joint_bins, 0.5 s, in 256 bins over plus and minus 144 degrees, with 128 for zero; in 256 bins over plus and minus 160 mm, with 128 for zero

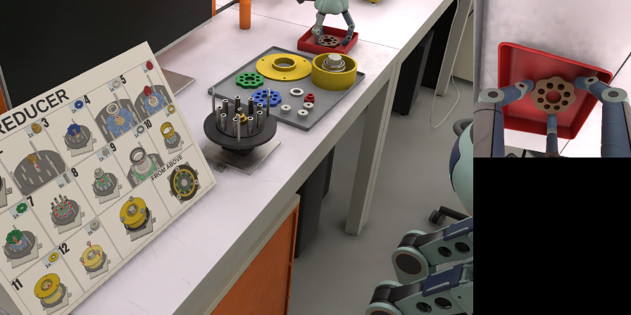R joints 36 63 55 6 55 62, 511 -394 19, 0 0 -100, -19 -98 0, 77, tips 0 -42 147, 42 24 146, -42 24 147. Torso joints 253. Base. Camera -3 918 657, 42 -67 -61, -85 -53 0

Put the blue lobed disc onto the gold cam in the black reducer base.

128 126 129 128 129 128 151 128 124 128 129 130 128 125 129 128 128 128 128 128
